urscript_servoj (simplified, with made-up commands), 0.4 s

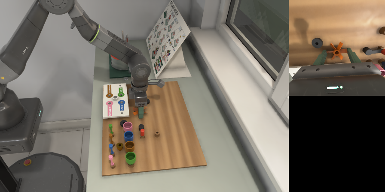R joints -6 53 77 0 50 6, 620 -4 25, 0 0 -100, 0 -100 0, 68. Torso joints 458. Base. Camera 542 -761 773, 10 74 -66, 99 -12 0
servoj([-0.1086, 0.9173, 1.3515, 0.0003, 0.8715, 0.1102])
rq_move(97)
set_torso([0.458])
set_base([0.000, 0.000, 0.0000])

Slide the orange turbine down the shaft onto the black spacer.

servoj([-0.1311, 0.8470, 1.3409, 0.0004, 0.9534, 0.1326])
rq_move(103)
set_base([0.000, 0.000, -0.0001])
